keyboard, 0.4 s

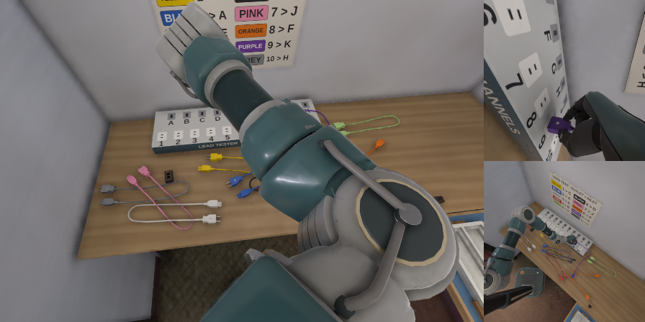R 178 618 570, 71 69 14, -17 -2 99, 0, tips 13 44 121, 14 71 126, 6 45 63, -10 43 56, -22 41 51. Base. Head -45 57. Camera 693, 0 84 54, 100 0 0

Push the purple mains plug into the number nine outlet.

> a2 r13 w12 i3 q1 thumb -7 -30 18 index -10 49 23
